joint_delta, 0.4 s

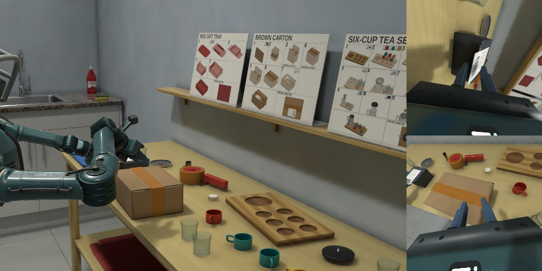R joints 89 24 -75 107 -125 69 49, 527 45 206, 64 46 -62, 59 -80 1, 31. L joints 102 96 -118 100 -143 14 143, 518 550 79, 91 9 -41, 41 3 91, 28. Torso joints 262. Base. Camera 221 -1437 616, 32 92 -21, 94 -33 1

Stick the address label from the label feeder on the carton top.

L489499523498546506456482 B500500500
